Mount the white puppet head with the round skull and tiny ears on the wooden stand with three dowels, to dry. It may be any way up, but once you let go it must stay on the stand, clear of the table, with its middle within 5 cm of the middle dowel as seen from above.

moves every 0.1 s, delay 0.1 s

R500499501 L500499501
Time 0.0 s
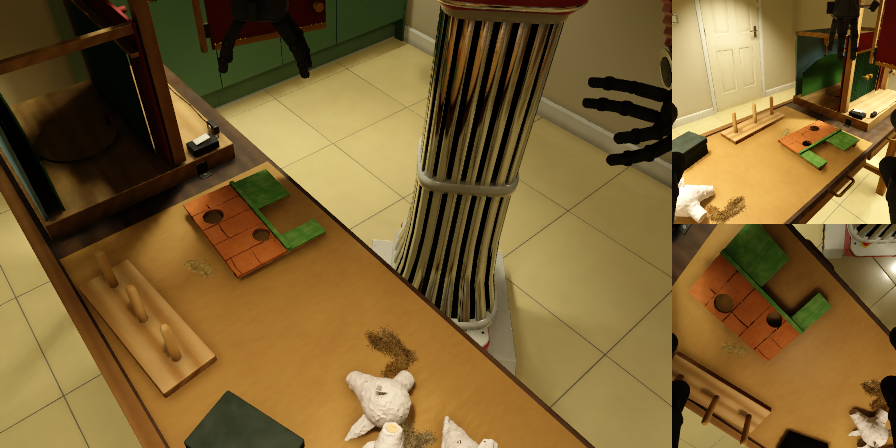C546 R470627478500600500599500489126t518426647i518574647m482574647r482426647e451518540 L601619422401507509510503599126t518574647i518426647m482426647r482574647e675637494

L500494503501501503500
L501487507501504507500
L501481510502506511500
L502476512503508513500
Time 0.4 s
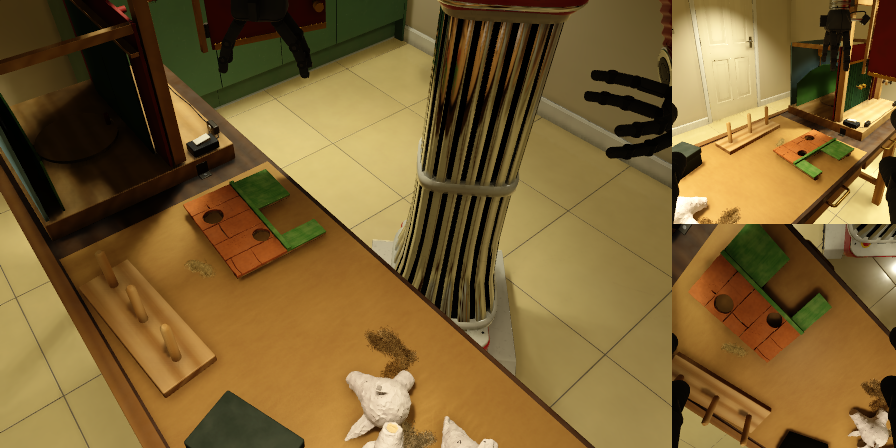C546 R470627478500600500599500489126t518426647i518574647m482574647r482426647e451518540 L602614424401498514514502599126t518574647i518426647m482426647r482574647e673638494

L504475513504508514500
L507473513504509516500
L508475513504509516500
L509474512503509516500
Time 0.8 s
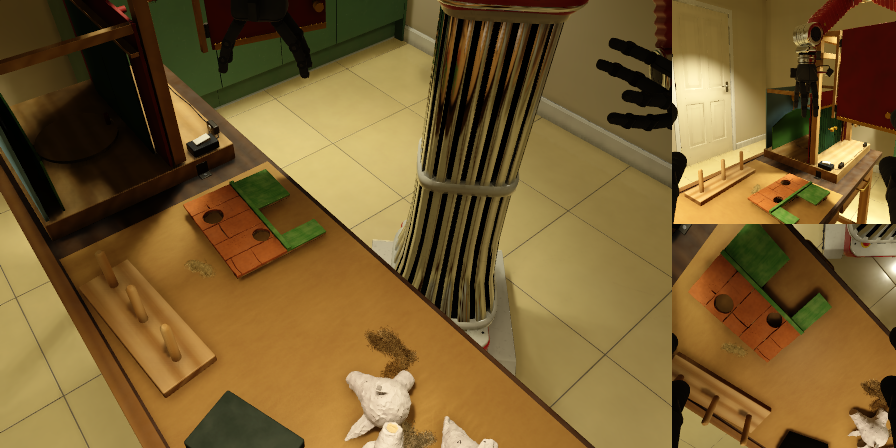C546 R470627478500600500599500489126t518426647i518574647m482574647r482426647e451518540 L604603429406477525526501597126t518574647i518426647m482426647r482574647e669639493

L510476511503508514500
L511478509503507513500
L511481508503507512500
L509485506503506509500
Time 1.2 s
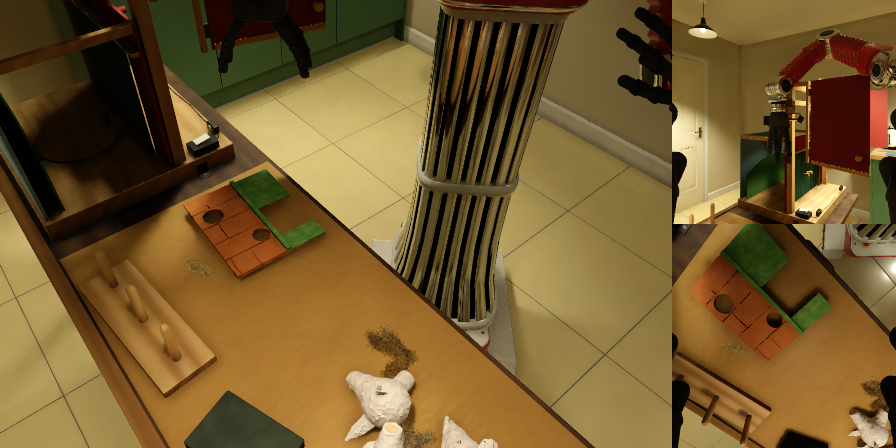C546 R470627478500600500599500489126t518426647i518574647m482574647r482426647e451518540 L609594433415459533535502594126t518574647i518426647m482426647r482574647e665639493

L506490504502504506500
hold
hold
L500499501
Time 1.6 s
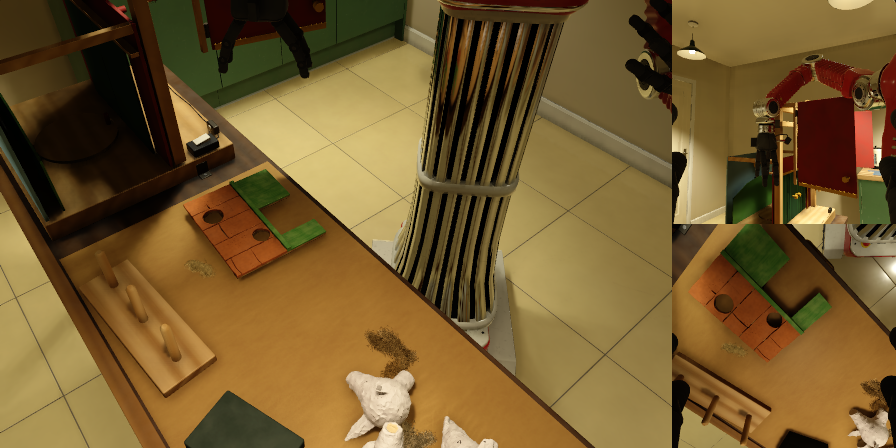C546 R470627478500600500599500489126t518426647i518574647m482574647r482426647e451518540 L610591434419454535538502592126t518574647i518426647m482426647r482574647e664640493

hold
hold
L500498502
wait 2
R500498500
R501497496501496502500t500504500i500496500m500496500r500504500
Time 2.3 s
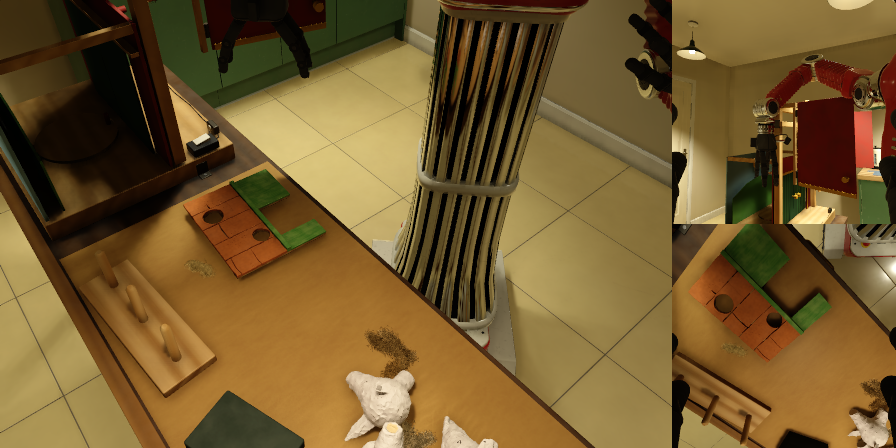C546 R470627478500600500599500489126t518426647i518574647m482574647r482426647e451518540 L610591435419454535538502592126t518574647i518426647m482426647r482574647e664640493

R503495492502492504500t500503501i500495502m500495502r500505502
R504493487503487506500t500512504i500482505m500482505r500518505
R505491483503484507500t500501499i500499499m500499499r500501499 L500499500
R506490482503482507500t500503501i500495501m500495501r500505501
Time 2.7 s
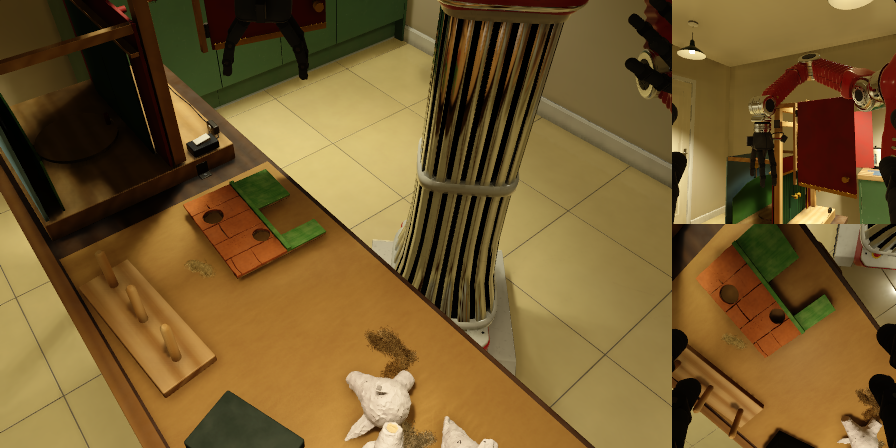C546 R471626474493600503600507503112t518434649i518563650m482563650r482437650e451518535 L610591435419454535538502592126t518574647i518426647m482426647r482574647e664640493

R506490483503482507500t500513502i500481502m500481502r500519502
R506490483503482507500t500499499i500503499m500503499r500497499
R506490482503482507500t500494497i500510496m500510496r500490496
R507490482503482507500i500515496m500515496r500485496
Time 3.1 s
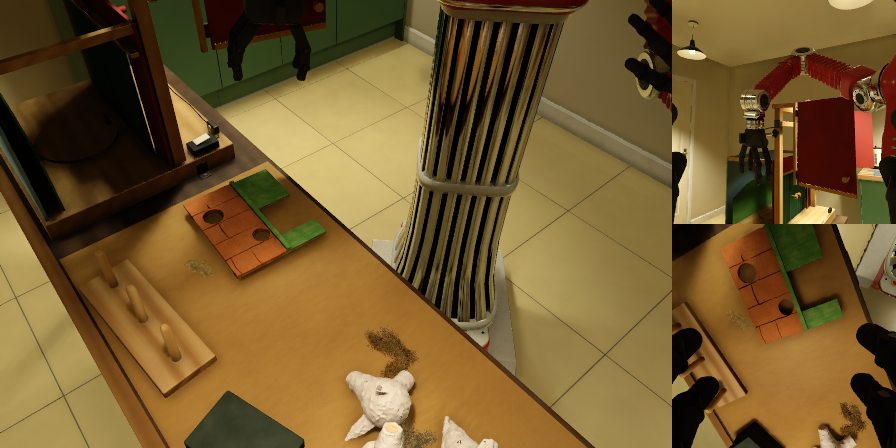C546 R473621465481598504593517531111t518435648i518562649m482562649r482438649e457513521 L610591435419454535538502592126t518574647i518426647m482426647r482574647e664640493

R507490483504481507500
R507490484504481506500
R507490484503482506500e505501485
R507489484503482506500e501507488
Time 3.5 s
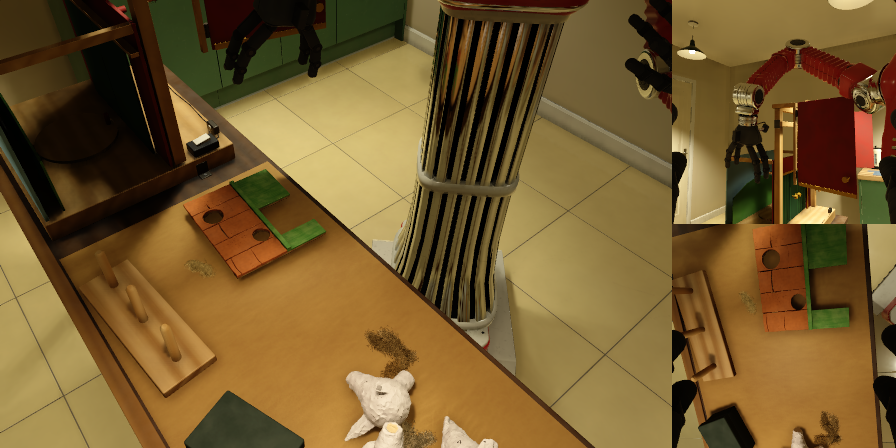C546 R476618458470595503580523556122t518431646i518569647m482569647r482431647e462510513 L610591435419454535538502592126t518574647i518426647m482426647r482574647e664640493

R507490483503482505500e499509489
R507490483503481505500e503504488
R508490484503481505500e503504488
R509489484503481505500e502505489
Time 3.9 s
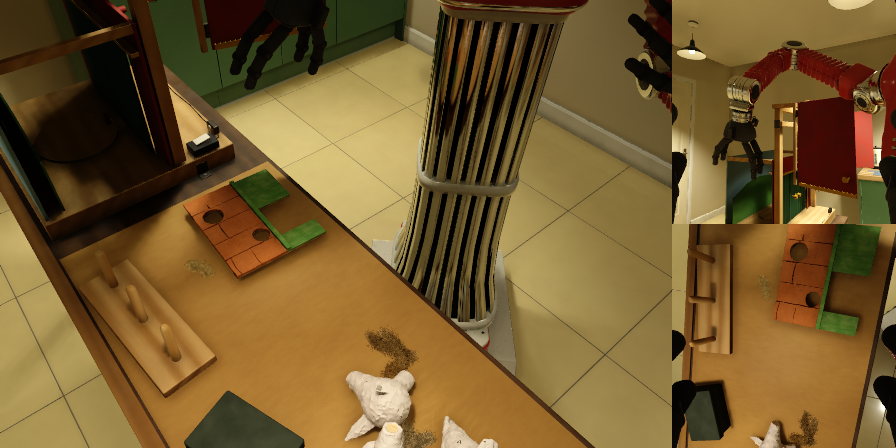C546 R478614451464593500562525574122t518431646i518569647m482569647r482431647e462512509 L610591435419454535538502592126t518574647i518426647m482426647r482574647e664640493

R509489484503482505500e504503490
R508489484503481504500e503506490
R509489484504481504500e502505491
R510489484504481504500e504501491
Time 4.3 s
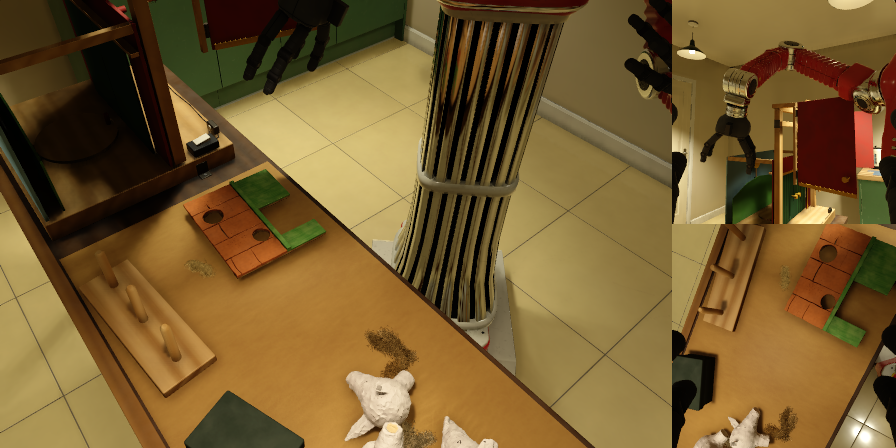C546 R482609443458591493535523591122t518431646i518569647m482569647r482431647e463515504 L610591435419454535538502592126t518574647i518426647m482426647r482574647e664640493

R511490484503481503500e503503492
R511489484503481502500e500506494
R510489484503481502500e501504495
R511488484503481502500e505499494
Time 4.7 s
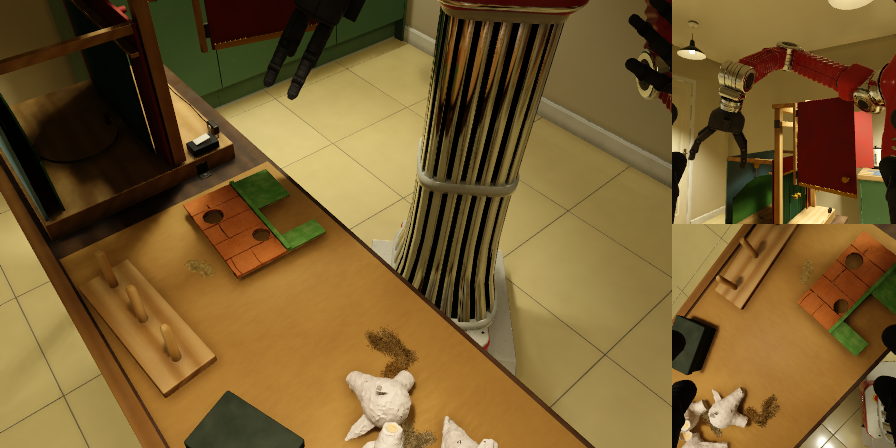C546 R486606436457589486508519598122t518431646i518569647m482569647r482431647e465516501 L610591435419454535538502592126t518574647i518426647m482426647r482574647e664640493

R513488484503481502500e506496495
R514487484503481501500
R514488484503480500500
R514488483502480499500
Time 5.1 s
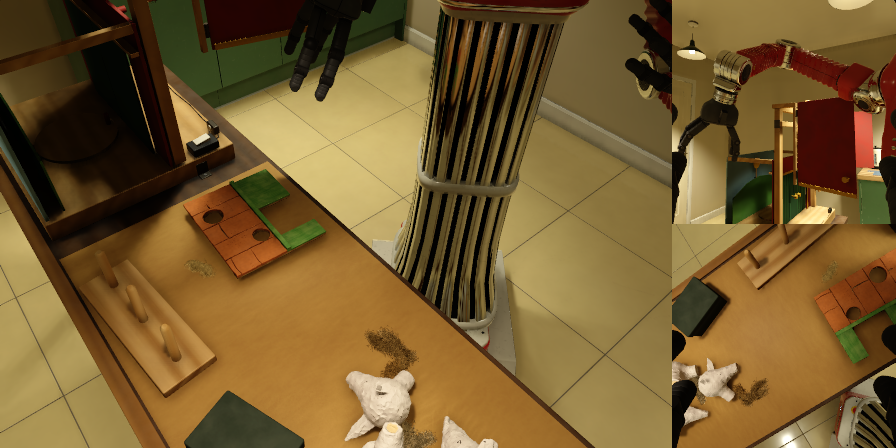C546 R491601430460589480484515598122t518431646i518569647m482569647r482431647e467514499 L610591435419454535538502592126t518574647i518426647m482426647r482574647e664640493

R515488483502480499500
R516487483502480499500
R516488484501481499500
R517488484500481498500
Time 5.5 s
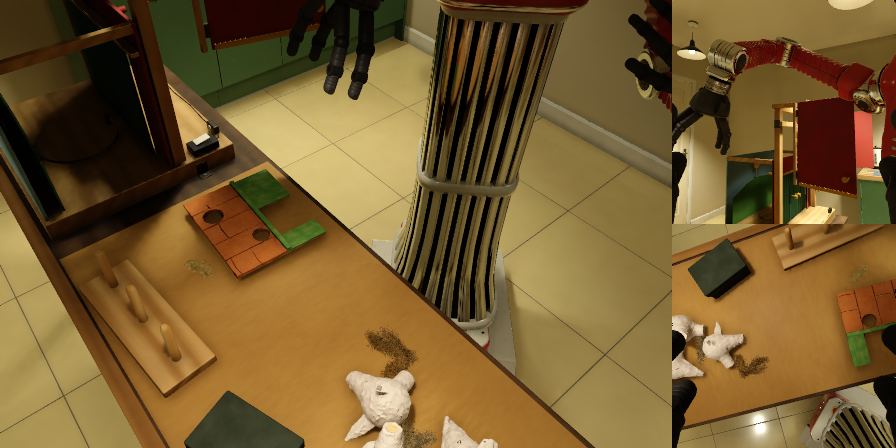C546 R498597422468591472457512589122t518431646i518569647m482569647r482431647e468513498 L610591435419454535538502592126t518574647i518426647m482426647r482574647e664640493

R517488483499481497500
R517488483499481497500
R517489483498481497500e496507498
R517489482496480498500
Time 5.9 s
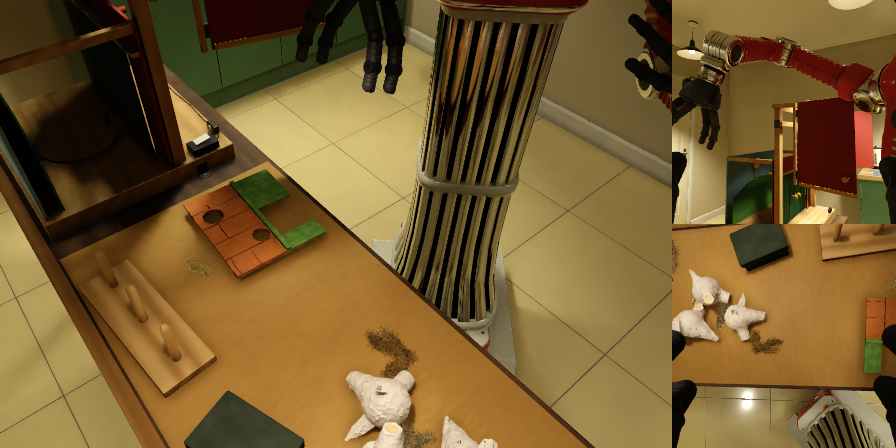C546 R505593414480591465435514574122t518431646i518569647m482569647r482431647e469514497 L610591435419454535538502592126t518574647i518426647m482426647r482574647e664640493

R516491483496481498500
R516490482495481499500
R515491481493481499500
R514492480492481500500
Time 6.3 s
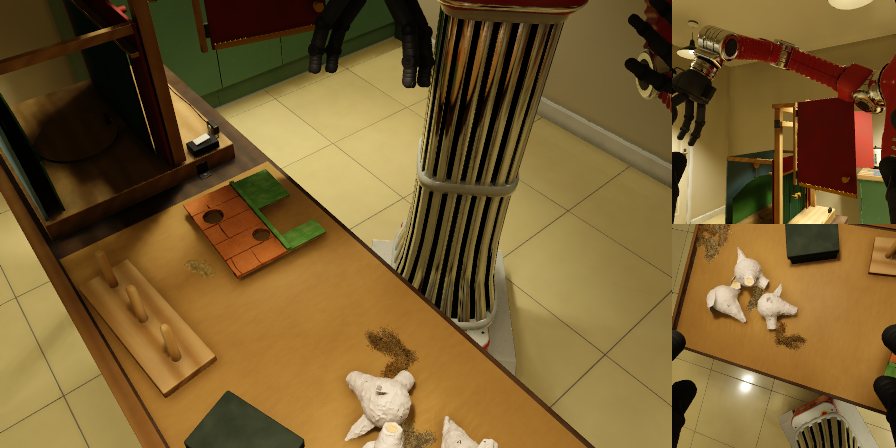C546 R512589406493589455417520552122t518431646i518569647m482569647r482431647e468516496 L610591435419454535538502592126t518574647i518426647m482426647r482574647e664640493

R512493480492482501500
R511494479492483502500
R509495477491483503500
R507495474490483504500
